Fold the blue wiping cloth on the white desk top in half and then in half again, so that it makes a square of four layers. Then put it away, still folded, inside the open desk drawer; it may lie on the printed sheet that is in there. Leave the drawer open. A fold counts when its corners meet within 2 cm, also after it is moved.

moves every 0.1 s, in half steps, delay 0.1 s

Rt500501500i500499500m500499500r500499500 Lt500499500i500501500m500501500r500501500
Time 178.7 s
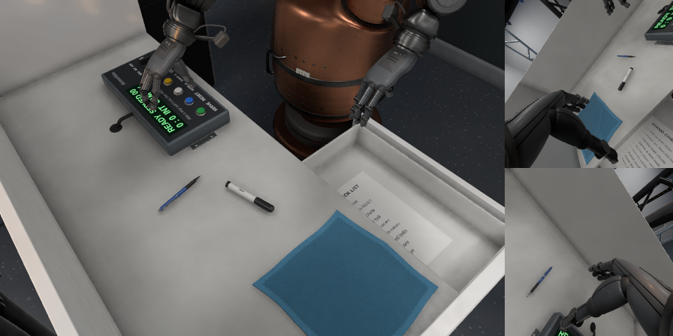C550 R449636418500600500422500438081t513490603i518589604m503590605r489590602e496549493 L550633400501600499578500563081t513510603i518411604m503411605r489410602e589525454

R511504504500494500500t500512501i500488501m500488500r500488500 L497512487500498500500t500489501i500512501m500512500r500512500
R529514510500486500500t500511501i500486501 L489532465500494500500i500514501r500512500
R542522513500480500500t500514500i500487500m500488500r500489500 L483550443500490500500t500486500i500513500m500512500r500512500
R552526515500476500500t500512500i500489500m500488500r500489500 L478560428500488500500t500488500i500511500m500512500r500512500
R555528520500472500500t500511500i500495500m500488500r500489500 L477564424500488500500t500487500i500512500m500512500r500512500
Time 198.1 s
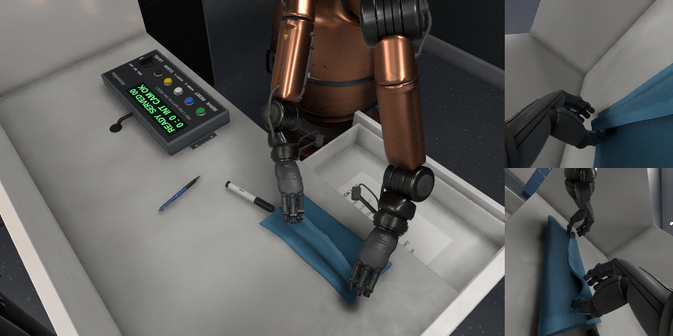C550 R511691377502595470506470405035t513516604i518563606m503564605r489564602e516608473 L541691336484595474549531582033t512484605i517438605m503438605r489438602e552592408

R460496467488502499500 L473498474
R454490468472502498500 L473498474
R466490476468500497500 L476496479
R476492487472500498500 L484494486
R483492492476500499500 L490492490
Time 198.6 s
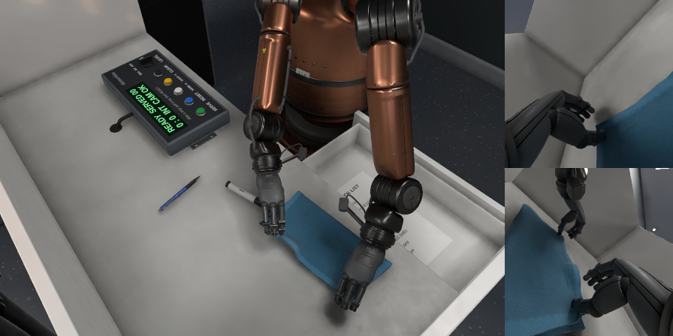C550 R501689369503588453505453412035t513516604i518563606m503564605r489564602e508622476 L534691330484595474549531582033t512484605i517438605m503438605r489438602e550595408

R489494496478500499500 L492494490502498500500
R493494494478498497500e479544520 L490494490
R480484498482500498500e463514513 L491486492502494498500
R472466506490502500500e457448493 L493474496507488495500
R485454515494500501500e459412483 L495464497509486494500
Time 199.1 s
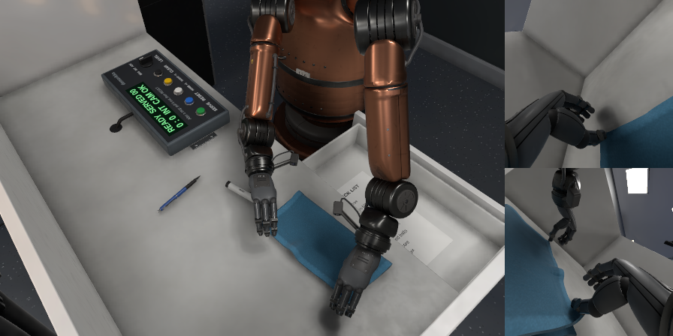C550 R497686367504578437505437422035t513516604i518563606m503564605r489564602e501623478 L531688328486596475546528584033t512484605i517438605m503438605r489438602e549593409

R486456528498502500500e462404488 L495464503509482496500
R482458545507506497500e460390494 L491468514511478496500
R477456563513510497500 L486472526511474496500
R477464581519512498500 L482482537511472498500
R474470593525514497500 L480488545508472500500e428476542
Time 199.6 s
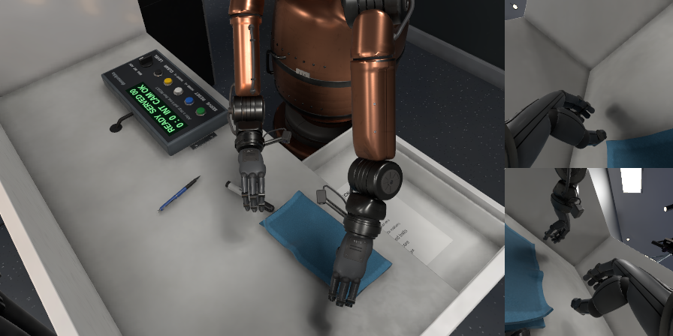C550 R491674382501582442498442418035t513516604i518563606m503564605r489564602e491593478 L528680333494598484526517595033t512484605i517438605m503438605r489438602e540582414

R471472600528518496500 L479490549508468500500e416486552
R468470606529520496500 L477488550511466498500e419490556
R466468611532520494500 L476488554511464498500
R465468615532520494500 L474488556510464500500
R465466617532522494500 L474488558510464500500
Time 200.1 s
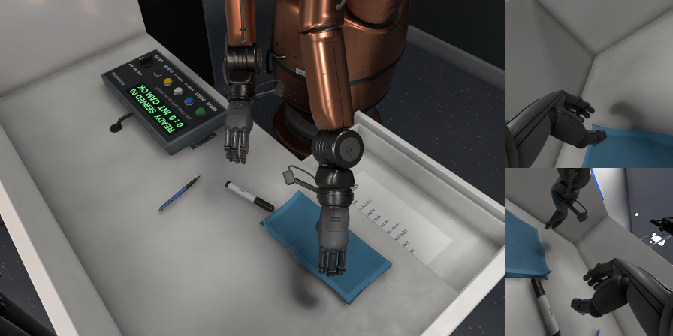C550 R482665412496594466480466408035t513516604i518563606m503564605r489564602e488564487 L522677347498600491494508599033t512484605i517438605m503438605r489438602e521578429

R463466617534522495500 L474490558511464498500
R463468615532522494500 L474490558511464498500e474482537
R463468615530522494500 L474494558511464498500e481482531
R462468613524524495500 L473506562506462499500e475496533
R458468612517526495500 L469520569502460498500e470508537
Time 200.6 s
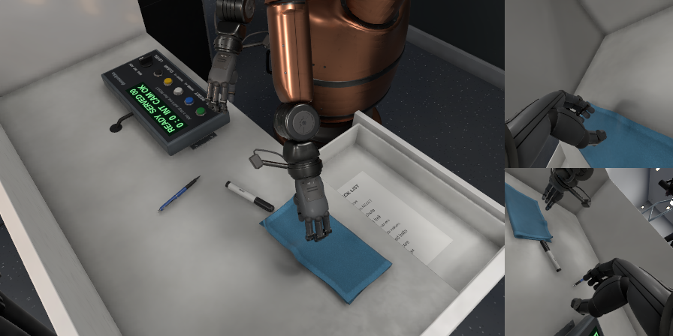C550 R473657441497599490461490408035t513516604i518563606m503564605r489564602e490543502 L515675361500600499464501593033t512484605i517438605m503438605r489438602e513574440

R456470613511528496500 L466532573498460498500e471518533
R460470604509526496500 L467532569498462498500e479518524
R468476583507522497500 L474528556498470498500e487514514
R480484555504516499500 L482518537498480500500e492510507
R490492527 L492508517500490500500
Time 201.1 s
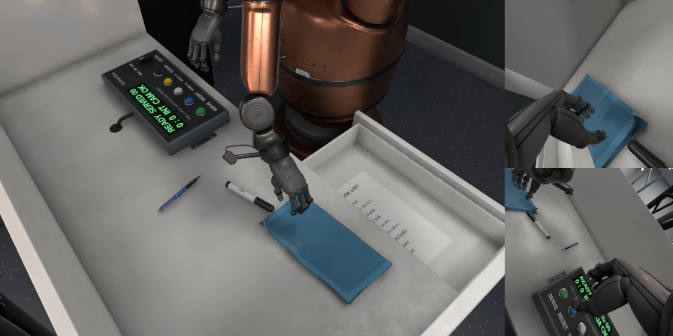C550 R463650468500600499441499419035t513516604i518563606m503564605r489564602e490533516 L507683379502600498436502576033t512484605i517438605m503438605r489438602e507578446

L499504506
L500500500
L500500500500500500500
hold
hold
L504520499500502500500
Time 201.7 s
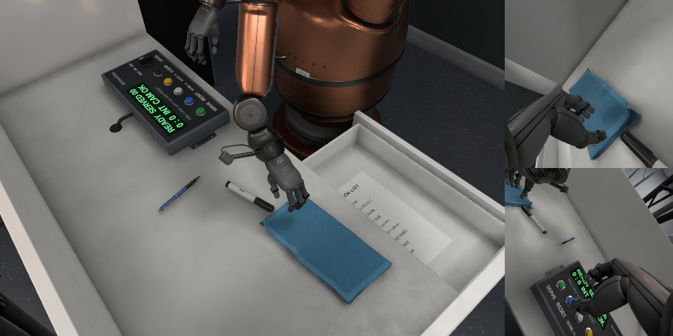C550 R463649470500600500440499420035t513516604i518563606m503564605r489564602e490533516 L507684380502600498433502575033t512484605i517438605m503438605r489438602e507578446

L511548498500504500500
L511556498500504500500
L509540498498504502500
L504516499
L504504501
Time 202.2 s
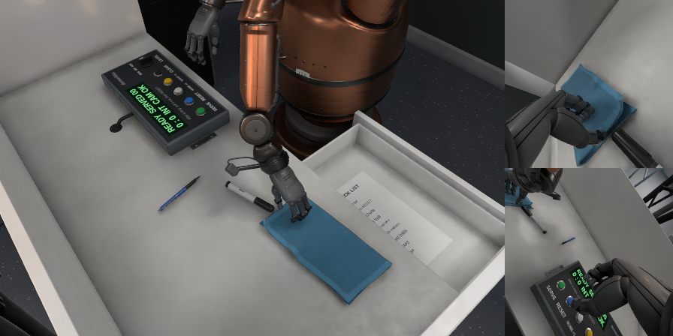C550 R463649470500600500440499420035t513516604i518563606m503564605r489564602e490533516 L509694380501600498436503577033t512484605i517438605m503438605r489438602e506586445

L502502500
L502504500
L500504500
hold
hold
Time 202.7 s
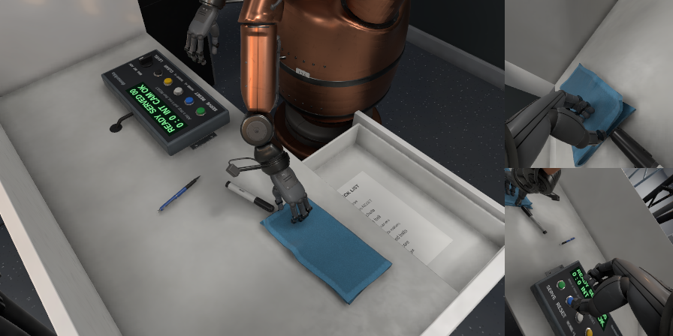C550 R463649470500600500440499420035t513516604i518563606m503564605r489564602e490533516 L509695380501600497436503577033t512483605i517438605m503438605r489438602e506587445

hold
hold
L500504500
hold
Li501499500
hold
Lt501500499
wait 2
Lt500499500i500501500m500502500r500502500
L502504498t500497500i500504500m500505500r500504500
L503504496t500497501
L503504496t500497500i500504500m500505500r500504500
